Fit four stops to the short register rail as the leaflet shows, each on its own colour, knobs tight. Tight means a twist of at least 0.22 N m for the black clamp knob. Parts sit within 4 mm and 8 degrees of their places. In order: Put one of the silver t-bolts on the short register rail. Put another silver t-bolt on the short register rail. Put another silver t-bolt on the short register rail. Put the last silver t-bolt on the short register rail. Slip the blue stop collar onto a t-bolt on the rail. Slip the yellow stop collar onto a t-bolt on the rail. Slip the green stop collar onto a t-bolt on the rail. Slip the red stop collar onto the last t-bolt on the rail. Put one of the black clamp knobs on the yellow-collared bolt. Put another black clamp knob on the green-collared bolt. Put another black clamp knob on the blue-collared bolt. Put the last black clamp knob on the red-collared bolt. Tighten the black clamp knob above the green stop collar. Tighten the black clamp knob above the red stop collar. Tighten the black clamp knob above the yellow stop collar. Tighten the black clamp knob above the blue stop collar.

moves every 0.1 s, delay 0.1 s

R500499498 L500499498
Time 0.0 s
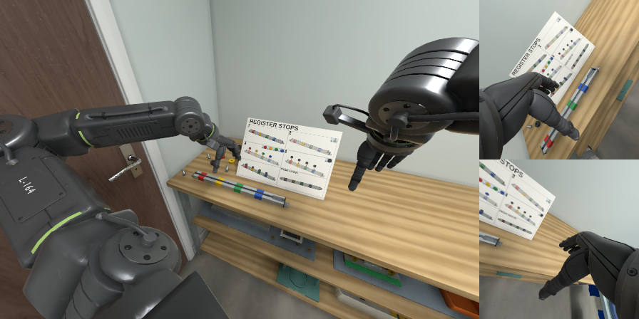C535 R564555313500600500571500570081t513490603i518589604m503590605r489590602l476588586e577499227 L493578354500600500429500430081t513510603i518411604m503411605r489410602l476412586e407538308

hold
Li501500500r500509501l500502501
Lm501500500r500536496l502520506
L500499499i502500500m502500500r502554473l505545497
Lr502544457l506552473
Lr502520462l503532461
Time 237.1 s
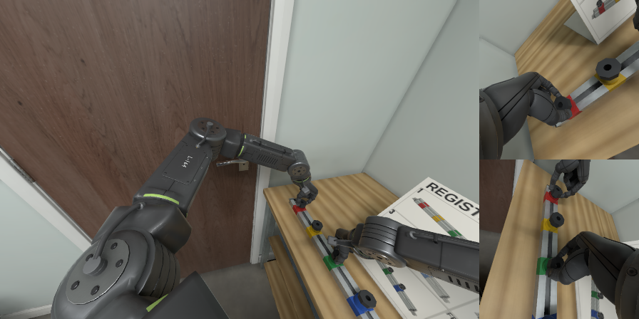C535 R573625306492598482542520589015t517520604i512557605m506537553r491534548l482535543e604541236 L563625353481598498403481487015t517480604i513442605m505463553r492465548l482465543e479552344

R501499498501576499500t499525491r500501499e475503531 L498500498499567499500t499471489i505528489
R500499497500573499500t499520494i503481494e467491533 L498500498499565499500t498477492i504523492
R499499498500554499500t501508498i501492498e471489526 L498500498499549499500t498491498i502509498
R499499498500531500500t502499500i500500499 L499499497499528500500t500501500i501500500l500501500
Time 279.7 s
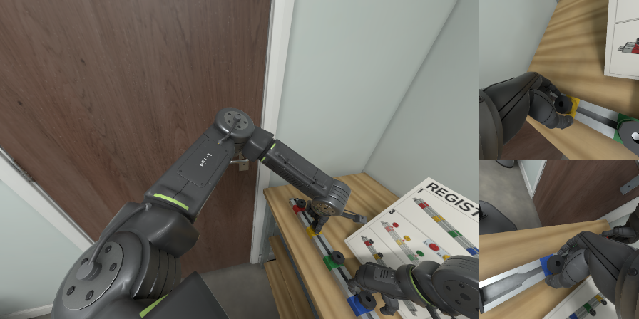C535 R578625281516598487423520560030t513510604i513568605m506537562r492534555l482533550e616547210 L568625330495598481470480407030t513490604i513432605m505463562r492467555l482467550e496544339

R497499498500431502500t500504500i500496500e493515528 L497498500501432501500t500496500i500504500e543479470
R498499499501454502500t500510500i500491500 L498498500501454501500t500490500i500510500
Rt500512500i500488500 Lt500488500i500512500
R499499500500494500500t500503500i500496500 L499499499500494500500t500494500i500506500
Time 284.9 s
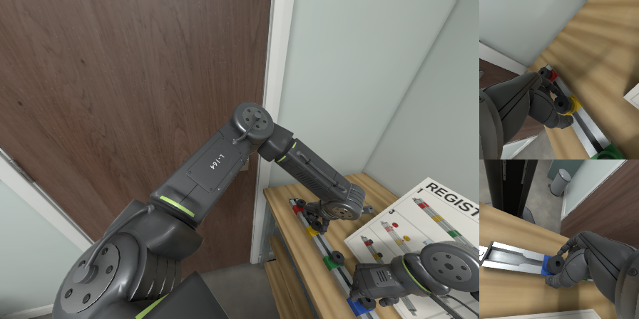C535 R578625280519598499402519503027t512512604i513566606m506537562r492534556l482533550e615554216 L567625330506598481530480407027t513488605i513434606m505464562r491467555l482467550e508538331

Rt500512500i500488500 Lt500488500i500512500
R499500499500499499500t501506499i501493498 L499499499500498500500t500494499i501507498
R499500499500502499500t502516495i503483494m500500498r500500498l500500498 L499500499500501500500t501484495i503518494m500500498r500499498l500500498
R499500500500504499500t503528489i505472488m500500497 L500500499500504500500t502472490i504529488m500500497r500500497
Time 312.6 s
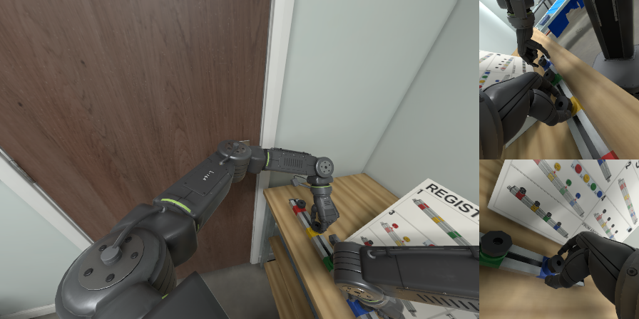C535 R578626281500600500599500488031t513510604i513569605m505536562r492534555l482533550e589528246 L568626329500600499483501599016t514481604i512442605m505462553r492465547l482466543e496566339

Lt500501500i500498500
L500499499501498500500t501501500i500498500
Lt501504500i500496500
Lt500509500i500491500m500501504r500500503l500501503
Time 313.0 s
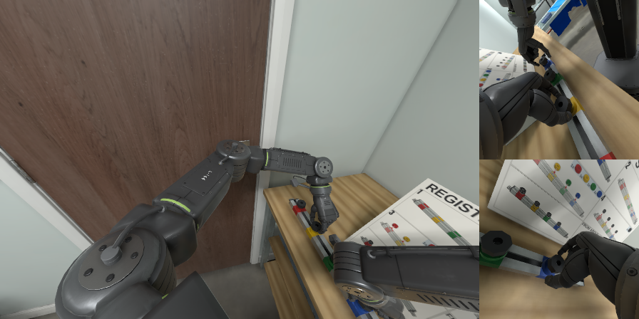C535 R578626281500600500599500488031t513510604i513569605m505536562r492534555l482533550e589528246 L568626329500600500480500598021t514484604i512439605m505462553r492466548l482466543e496565340

Lt499507500i500493500m500502506r500501503
Lt498504500m500501506r500500505
Lt499500500m500500505l500500504
Lm500499504
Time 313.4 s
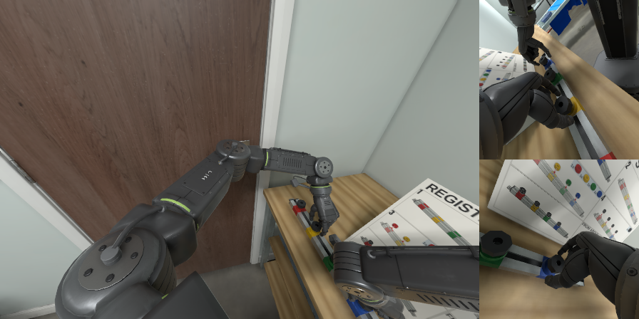C535 R578626281500600500599500488031t513510604i513569605m505536562r492534555l482533550e589528246 L568626329500600500480500598030t513490604i512432605m505464560r492467553l482467547e496565340

L499500499500487500500t500498500i501501500m500500503r500500502
L499500499500465500500e473495510
L499499500500445500500i500501500
L499498500500433500500e455478512
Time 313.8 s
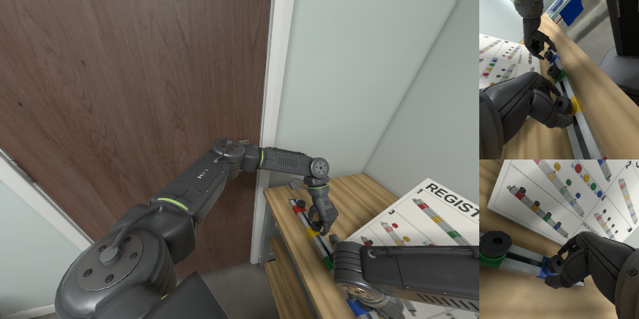C535 R578626281500600500599500488031t513510604i513569605m505536562r492534555l482533550e589528246 L568626330499600501451499587028t513489605i513433605m505464562r492467555l482467550e488563342

L499497499499442499500t500495500i500505500
Lt499489500i500511500
Lt499488500i500512500
Lt500489500i500509500
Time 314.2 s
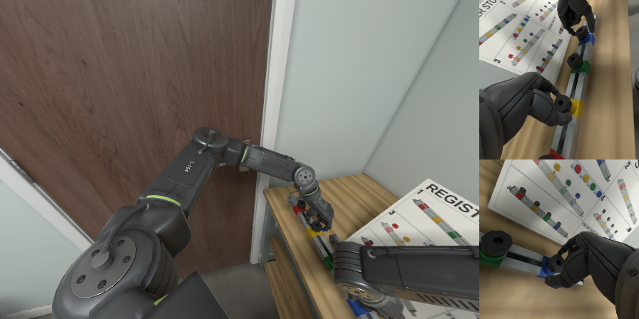C535 R578626281500600500599500488031t513510604i513569605m505536562r492534555l482533550e589528246 L568626330500600500415500553017t512481605i512439606m505464562r492467555l482467550e480558344

L500499499500501499500t501496499i501507498
Lt502483494i503519493m500500498r500499498l500500499
L499500499500502500500t503472488i505530487m500500497r500500497l501500498
L499499499500502500500t503469487i505532486
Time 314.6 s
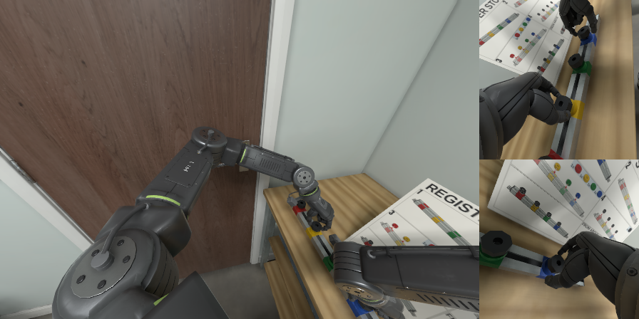C535 R578626281500600500599500488031t513510604i513569605m505536562r492534555l482533550e589528246 L568626330501600500415501553014t513479604i513441605m505464561r492466553l482467549e479558344

L499499499500510500500t503468487i505533485m500500497r500500498l501500498
L499499499500524500500m500500497r500500498l500500498
L499499498500537500500t503469487i505533485r500500498e524517496
L500499498500544500500m500500497r500500498l500500498
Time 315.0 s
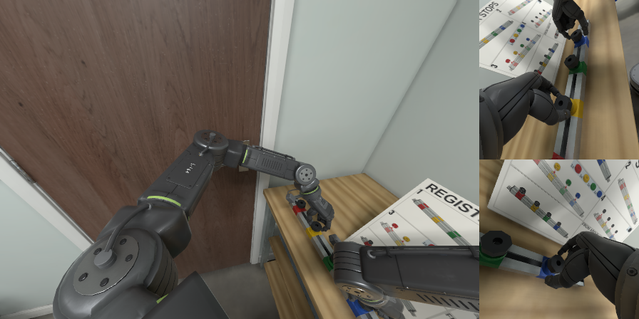C535 R578626281500600500599500488031t513510604i513569605m505536562r492534555l482533550e589528246 L568626330500600500429500570014t513478604i513441605m505464557r492466551l482467546e482561344

L499499498500547500500
L499499498500547500500m500500497r499500498l500499498e542511488
L499499498500539500500
L498499498500525500500
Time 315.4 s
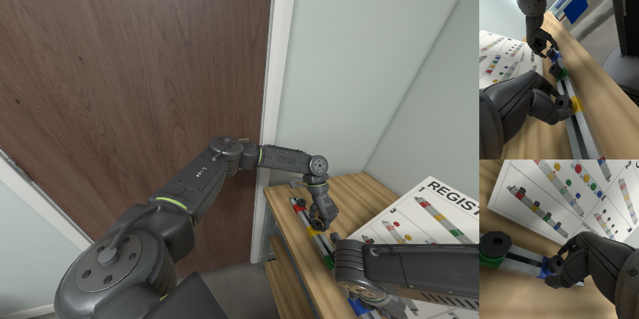C535 R578625281500600500599500488031t513510604i513569605m505536562r492534555l482533550e588527245 L568625330500600499474501596013t518478604i512441605m506464554r492467549l482466544e493564341

Lt496470487m500499499r500499499l500499499
hold
hold
Lt493470487i506533485r500499499
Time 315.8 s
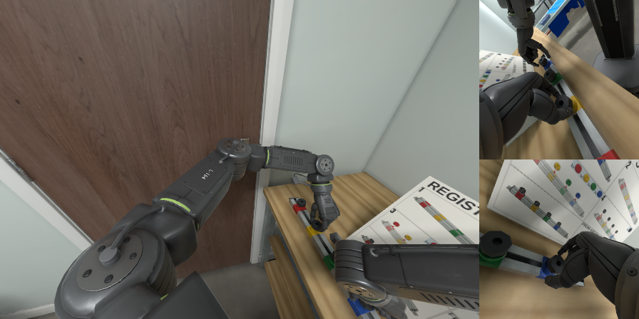C535 R578625281500600500599500488031t513510604i513569605m505536562r492534555l482533550e588527245 L568625330501600499483501599014t519478604i512441605m506463553r492466548l482465543e496564340

Lt495477492i505526490
L498499498500500500500t498492498i502509498
L498499498500499500500t501500500i500499500r500501501
Lt500501500i500499500
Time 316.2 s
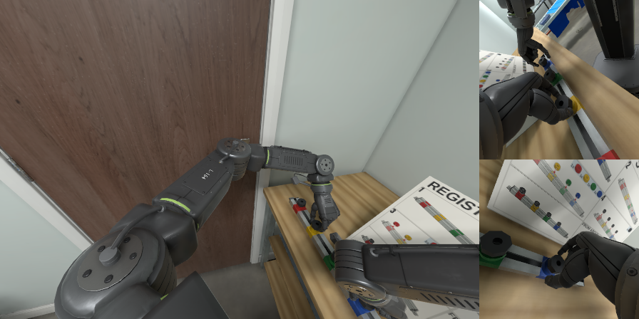C535 R578625281500600500599500488031t513510604i513569605m505536562r492534555l482533550e589527245 L568624330501600499483501598016t519480604i512440605m506463553r492465547l482465543e496564340

L498500499501498500500t500501500i500498500
L499500499501498500500t500502500i500498500
Lt499506500i500495500m500500501r500500501l500500501
L500499499500498500500t497509500i501491500m500501505r500500503l500500502
